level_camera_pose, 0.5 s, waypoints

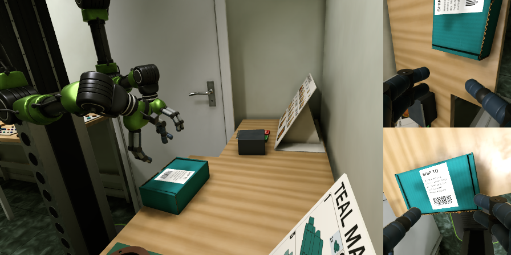R -141 252 620, 21 96 20, -59 29 -75, 66, tips 0 -42 145, 12 42 147, -12 41 146. L -103 277 825, 55 78 -30, -68 62 38, 45, tips 0 32 145, 12 -30 147, -12 -30 147. Base. Camera 1247, -4 31 95, 99 13 0
R465563405521596520441529425066t500500500i500500500m500500500 L474569456555578470432562538045t500500500i500500500m500500500 B500500500

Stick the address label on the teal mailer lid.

R464563405521596520441529425066
